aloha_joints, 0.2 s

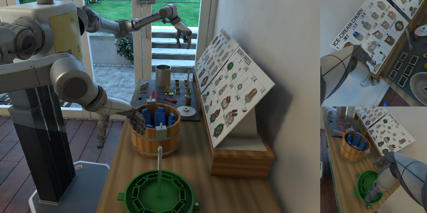R joints -10 88 12 131 97 -56 -11, 461 -407 1056, 0 0 -100, 68 73 0, 104, tips 9 -10 133, 25 112 135, 6 113 135, -11 113 131. L joints 14 68 7 104 73 -77 -5, 585 561 1062, 2 7 -100, -94 34 0, 26, tips 14 -22 134, 16 -80 136, 7 -47 80, -11 -44 72. Torso joints 774. Base. Camera 653 -925 1463, -12 86 -50, 99 15 2
[0.242, 1.195, 0.118, 1.821, 1.267, -1.342, -0.088, 0.25, 0.014, -0.022, 0.134, 0.016, -0.080, 0.136, 0.007, -0.047, 0.080, -0.011, -0.044, 0.072, -0.179, 1.545, 0.203, 2.285, 1.694, -0.970, -0.196, 1.00, 0.009, -0.010, 0.133, 0.025, 0.112, 0.135, 0.006, 0.113, 0.135, -0.011, 0.113, 0.131, 0.774, 0.000, 0.000, 0.000]

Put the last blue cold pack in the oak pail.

[0.173, 1.170, 0.117, 1.852, 1.069, -1.320, 0.183, 0.24, 0.014, -0.022, 0.134, 0.016, -0.080, 0.136, 0.006, -0.047, 0.080, -0.011, -0.044, 0.072, -0.178, 1.545, 0.202, 2.285, 1.693, -0.970, -0.196, 1.00, 0.009, -0.010, 0.133, 0.025, 0.112, 0.135, 0.007, 0.113, 0.135, -0.011, 0.113, 0.131, 0.774, 0.000, 0.000, 0.000]
